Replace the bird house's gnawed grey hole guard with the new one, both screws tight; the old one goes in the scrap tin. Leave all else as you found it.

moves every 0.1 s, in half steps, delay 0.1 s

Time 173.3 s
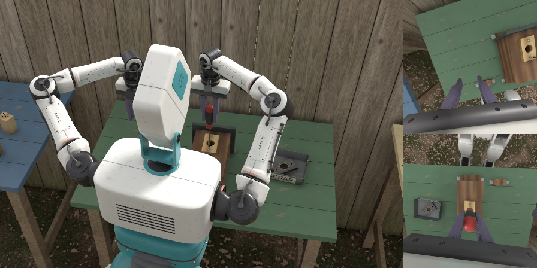C543 R505799585499600500400499508029e552733526 L438811598500600500595500470046e371750565

R500500500502396499500
R500500500499396498500
R500500500499396498500
R498500501500396500500e504514505
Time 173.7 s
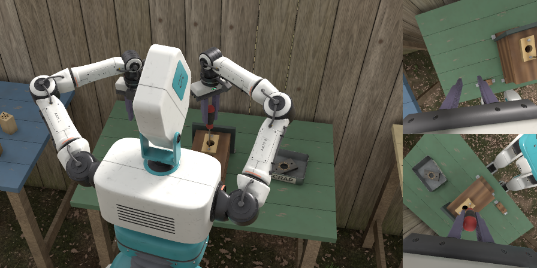C543 R505799585500600501424500435029e554738528 L438811598500600500595500470046e371750565

R500500500500396500500
R500500500500396500500
R500500500499396498500
R499500498499396498500
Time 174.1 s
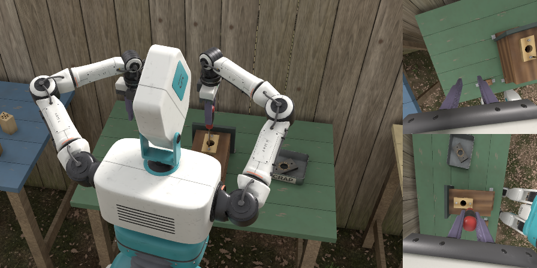C543 R505799585499600501484500401029e555741529 L438811598500600500595500470046e371750565

R497500499500394500500
R500500500500396500500e503510503
R500500500499396498500
R500498500499396498500
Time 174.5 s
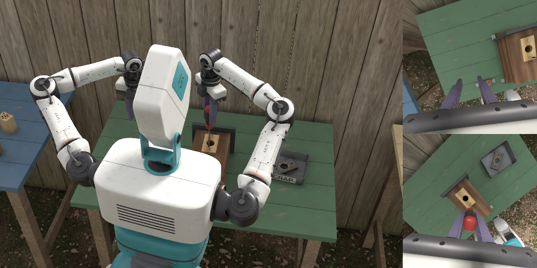C543 R505799585500600500568500426029e556744531 L439811598500600500595500470046e371750565

R500500500499396498500
R500502500500402500500
R500512500500440500500
R500522500500486500500
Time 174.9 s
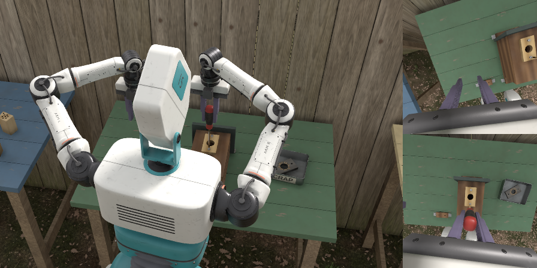C543 R505799585500600500598500481029e556747532 L438811598500600500595500470046e371750565

R500518500500540500500
R500508500500584500500
R500508500500604500500e500486494
R500508500499606503500e500484494
